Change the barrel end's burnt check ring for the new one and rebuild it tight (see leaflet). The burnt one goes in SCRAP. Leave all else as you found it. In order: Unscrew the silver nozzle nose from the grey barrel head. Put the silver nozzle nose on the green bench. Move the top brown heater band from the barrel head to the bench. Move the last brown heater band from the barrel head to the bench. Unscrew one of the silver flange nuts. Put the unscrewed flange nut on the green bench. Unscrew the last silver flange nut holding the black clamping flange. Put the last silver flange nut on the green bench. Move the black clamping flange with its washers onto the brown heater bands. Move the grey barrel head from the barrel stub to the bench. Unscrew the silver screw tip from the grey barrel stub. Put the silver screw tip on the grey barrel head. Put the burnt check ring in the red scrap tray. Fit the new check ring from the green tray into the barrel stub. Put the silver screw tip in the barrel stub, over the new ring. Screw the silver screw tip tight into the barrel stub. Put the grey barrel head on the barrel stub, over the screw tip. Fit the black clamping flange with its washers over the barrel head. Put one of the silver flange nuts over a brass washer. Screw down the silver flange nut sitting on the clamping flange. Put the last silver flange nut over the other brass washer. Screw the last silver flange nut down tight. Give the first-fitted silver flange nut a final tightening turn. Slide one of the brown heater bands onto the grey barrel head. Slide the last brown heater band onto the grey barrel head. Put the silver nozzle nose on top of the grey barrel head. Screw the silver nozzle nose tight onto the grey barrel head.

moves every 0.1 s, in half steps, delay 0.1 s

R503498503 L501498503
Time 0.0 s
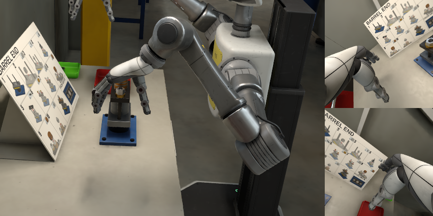C527 R451614630500600500400500501104t509490633i525612635m507613635r489613631e488587714 L485639524500600500600500499104t509510633i525388635m507387635r489387631e571648500

R503494503 L501494503
R501484503e500486496 L504482501e500484500
R502468501e498470495 L504466501e500470500
R504454501e498458495 L503454503e500456500
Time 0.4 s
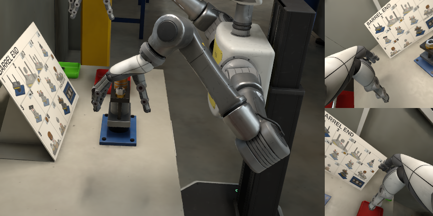C527 R451611630500600500400500501104t509490633i525612635m507613635r489613631e489584714 L485636524500600500600500500104t509510633i525388635m507387635r489387631e571644500

R503446503e500454494 L503444503e498448499
R503446503e502454494 L501446503e498450499
R503450503e502456494 L501450503e498454499
R502458501e500462496 L502458501e500460500
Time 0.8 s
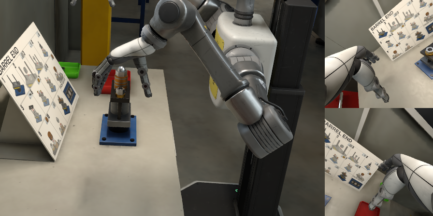C527 R451600631500600500400500501104t509490633i525612635m507613635r489613631e489574713 L484625524500600500600500499104t509510633i525388635m507387635r489387631e570634500

R502460501e497464497 L504460501e500462500
R503456503e497460497 L504456501e500458500
R503454503e499458497 L503454503e500456500
R503456503e500458496 L503454503e500456500
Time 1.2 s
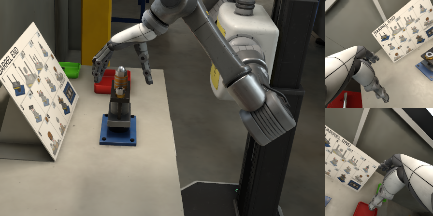C527 R451591631500600500400500501104t509490633i525612635m507613635r489613631e489565713 L485616524500600500600500500104t509510633i525388635m507387635r489387631e570625500

R502462501e497462497 L501460503e500462500
R502472501e494468498 L502472501e503470499
hold
R503496503 L503496503
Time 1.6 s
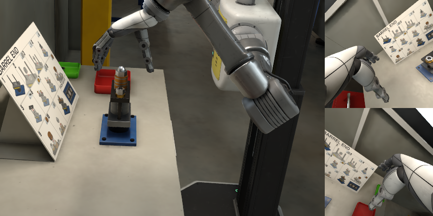C527 R451586630500600500400500501104t509490633i525612635m507613635r489613631e488559714 L485611524500600500600500500104t509510633i525388635m507387635r489387631e571619500

hold
hold
hold
R503498503
B497505502
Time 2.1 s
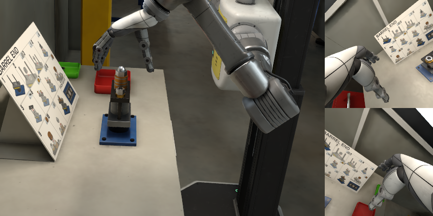C527 R451585630500600500400500501104t509490633i525612635m507613635r489613631e488559714 L485611524500600500600500500104t509510633i525388635m507387635r489387631e571619500

B491514504
B484524507
B478533510
B473541513
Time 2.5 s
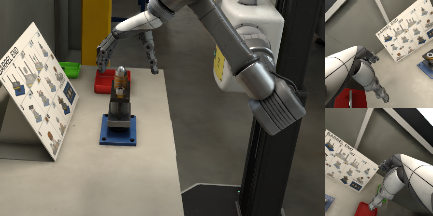C527 R456586622500600500400500499104t509490633i525612635m507613635r489613631e493559702 L491611516500600500600500501104t509510633i525388635m507387635r489387631e580620491

L503498499 B469548515
B466552517
B463555518
B463556518
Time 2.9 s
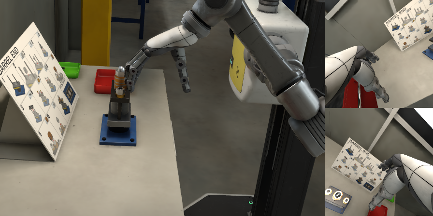C527 R471586594500600500400500494104t509490633i525612635m507613635r489613631e505559676 L511611490500600500600500506104t509510633i525388635m507387635r489387631e602619469

B463555517
B465552517
B468547516
B473541513
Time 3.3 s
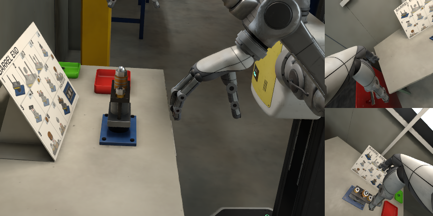C527 R490585566500600500401500489104t509490633i525612635m507613635r489613631e519559650 L535611464500600500599500511104t509510633i525388635m507387635r489387631e626619448

B479533510
B485524508
B491515505
hold
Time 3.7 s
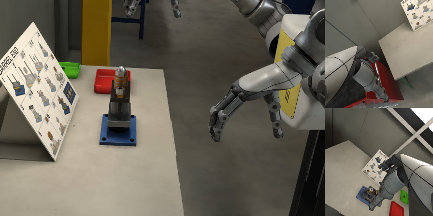C527 R501586550500600500401500487104t509490633i525612635m507613635r489613631e526559638 L549611449500600500599500514104t509510633i525388635m507387635r489387631e638618438

hold
hold
hold
hold
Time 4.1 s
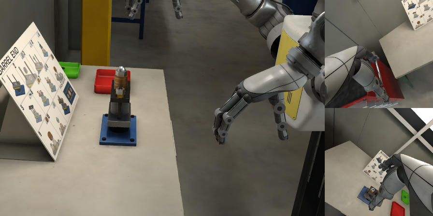C527 R501586550500600500401500487104t509490633i525612635m507613635r489613631e526559638 L549610449500600500599500514104t509510633i525388635m507387635r489387631e638619438

hold
hold
hold
hold
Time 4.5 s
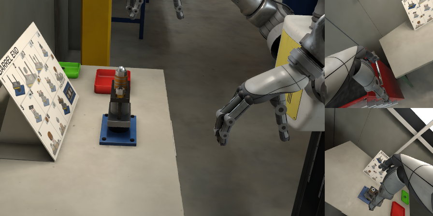C527 R501586550500600500401500486104t509490633i525612635m507613635r489613631e526559637 L549611449500600500599500514104t509510633i525388635m507387635r489387631e638619438

hold
hold
R504500501
R504502500497500497500
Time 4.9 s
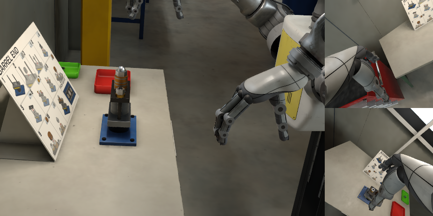C527 R501586550500600500401500486104t509490633i525612635m507613635r489613631e526559637 L549611449500600500599500514104t509510633i525388635m507387635r489387631e638619438

R508508495494498493500
R515512489489498489500e496508500
R522518483486498486500e495508502
R528520477481498482500e490512503
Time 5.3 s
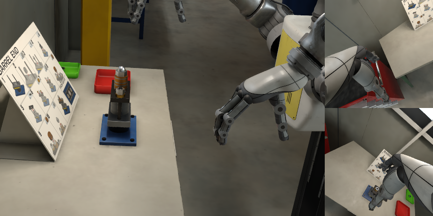C527 R504589547507600494401506485104t509490633i525612635m507613635r489613631e525560638 L549611449500600500599500514104t509510633i525388635m507387635r489387631e638619438

R532522472477500476500e488518504
R539524470475502471500e487522506
R547524467471502465500e484524507
R553518463467504457500e481528510
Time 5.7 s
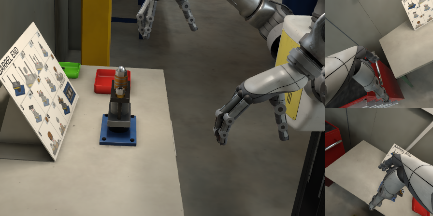C527 R513594539527593476404523483104t509490633i525612635m506613635r489613631e523564640 L549611449500600500599500514104t509510633i525388635m507387635r489387631e638619438

R558512462466508450500e481530510
R560506461464512443500e480536512
R560496461463516436500e479540515
R558484462464522428500e477542515
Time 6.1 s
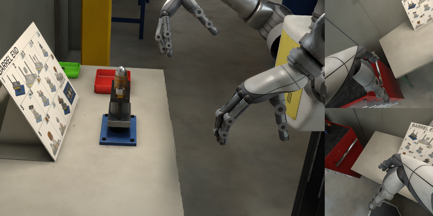C527 R527594529556567452418554480104t509490633i525612635m506613635r489613631e519570642 L549611449500600500599500514104t509510633i525388635m507387635r489387631e638619438

R550472466465528420500e476544517
R538460470466532410500e478548519
R517452472469536402500e478552517
R490450475475542394500e479556522
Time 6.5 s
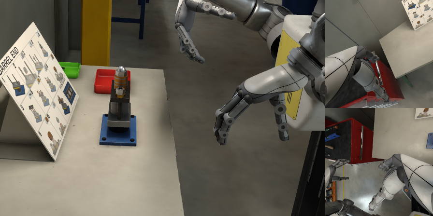C527 R535585520568512427460589478104t509490633i525612635m506613635r489613631e515579647 L549611449500600500599500514104t509510633i525388635m507387635r489387631e638619438

R464452477480546387500e479558522
R434462483485550378500e481560522
R406478489490554372500e482564525
R382502495496558367500e484564524
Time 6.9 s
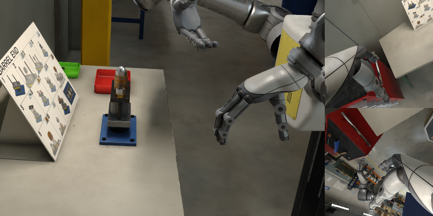C527 R520575514523461411533589470104t509490633i525612635m506613635r489613631e512589652 L549611449500600500599500514104t509510633i525388635m507387635r489387631e638619438

R370518497498560368500e488554515
R381518490497560381500e493534497
R414498477498558407500
R451478470499556431500e503480458
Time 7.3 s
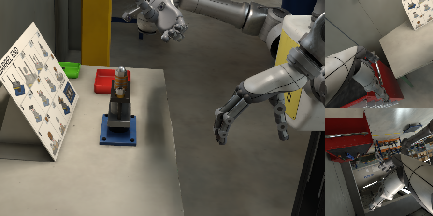C527 R493577511453470417573540444104t509490633i525612635m506613635r489613631e510595652 L549611449500600500599500514104t509510633i525388635m507387635r489387631e638619438

R477470470503554448500e509464450
R492480476510554457500e515450439
R492484482520558465500e526428433
R488480493534560479500e545396429
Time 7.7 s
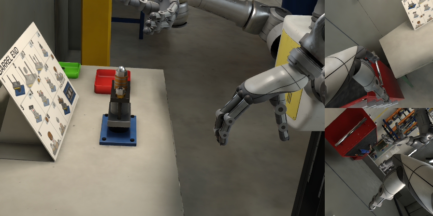C527 R487574506419497442556523420104t509490633i525612635m506613635r489613631e513584641 L549611449500600500599500514104t509510633i525388635m507387635r489387631e638619438

R487474510544562485500e565374427
R484494541540574468500e575376433
R477534570514584441500e564408452
R474562582485588428500e541446473
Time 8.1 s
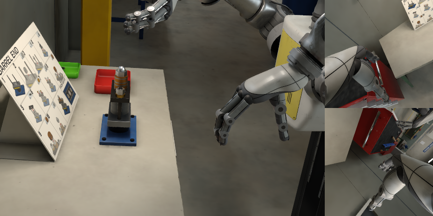C527 R482577515405529491519535408104t509490633i525612635m506613635r489613631e526562629 L550611449500600500599500514104t509510633i525388635m507387635r489387631e638619438

R473570580469588430500e523474485
R480566574466588439500e514484486
R486560570464590449500e513486490
R494552566463590458500e512488492
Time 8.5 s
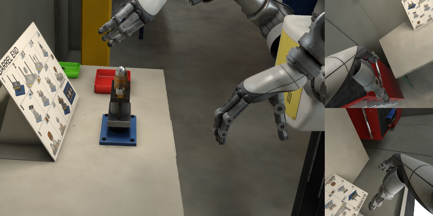C527 R478593532435570531469513406104t509490633i525612635m506613635r489613631e530557628 L549611449500600500599500514104t509510633i525388635m507387635r489387631e638619438

R496544565463592464500e510490491
R495538562465592469500e510490491
R496532561468590477500e510490491
R497526557470588482500e510490491
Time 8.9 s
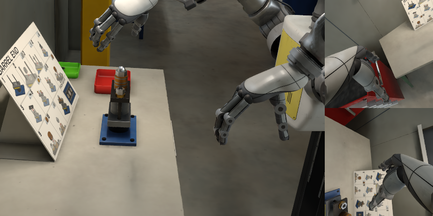C527 R479603545478590539418505442104t509490633i525612635m506613635r489613631e532554628 L549611449500600500599500514104t509510633i525388635m507387635r489387631e638619438

R498520555473586487500e510492491
R499516553475586492500e508492490
R499512551479582498500e508494490
R498510551483578500500e508494490
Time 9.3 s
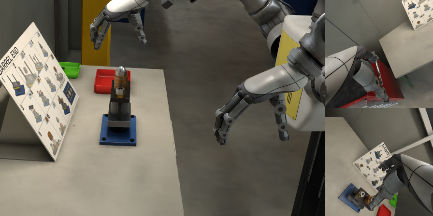C527 R479608555505597525400506499104t509490633i525612635m506613635r489613631e533552628 L549611449500600500599500514104t509510633i525388635m507387635r489387631e638619438

R498508549484574502500e507496492
R499504547487570506500e505494491
R500502545489566506500e505496491
R500500543493562508500
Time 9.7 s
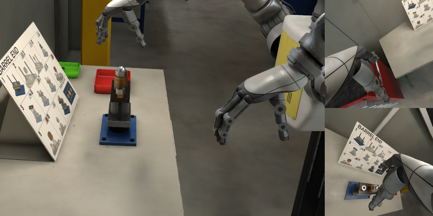C527 R479610564512599510413506548104t509490633i525612635m506613635r489613631e535550628 L549611449500600500599500514104t509510633i525388635m507387635r489387631e638619438

R501498541494558510500
R501496537496552511500
R501496535496546509500
R502496533499542508500
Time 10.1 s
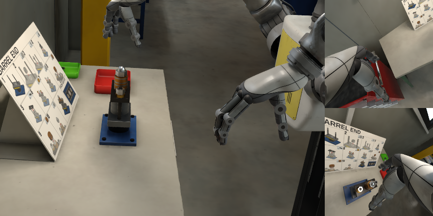C527 R479610571507600502437503578104t509490633i525612635m506613635r489613631e536549629 L549611449500600500599500514104t509510633i525388635m507387635r489387631e638619438

R504496529499536508500
R503496525500530506500
R503496520500524506500
R502496518500520504500
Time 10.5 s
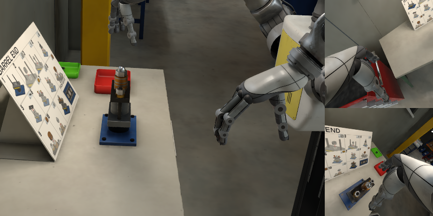C527 R479609576502600500457501590104t509490633i525612635m506613635r489613631e537548629 L549611449500600500599500514104t509510633i525388635m507387635r489387631e638619438

R503496514500514504500
R503498510501508503500
R504498506500504500500
R503498503500502500500
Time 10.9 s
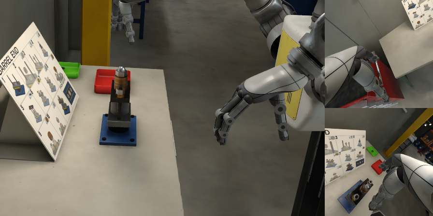C527 R479609578500600500464500593104t509490633i525612635m506613635r489613631e537548628 L549611449500600500599500514104t509510633i525388635m507387635r489387631e638619438

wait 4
R503498503
R504498506
hold
hold
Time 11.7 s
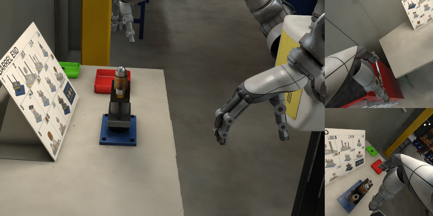C527 R479609578500600500464500593104t509490633i525612635m506613635r489613631e537548629 L549611449500600500599500514104t509510633i525388635m507387635r489387631e638619438

hold
Rm500499500
Ri497500500m499484499r500491501
Ri494500500m498457486r499460495
Ri493500500m500441462r500434467
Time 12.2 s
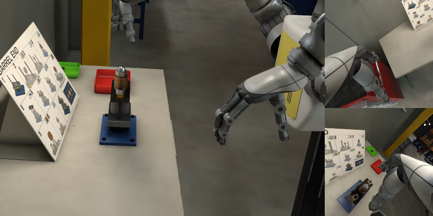C527 R479609578500600500464500593097t509490633i522612635m505594633r488600632e537548629 L549611449500600500599500514104t509510633i525388635m507387635r489387631e638619438

Ri494500500m501453449r500443446
Rm502478460r502471451
Rr501494473
Rm500499494r501501490
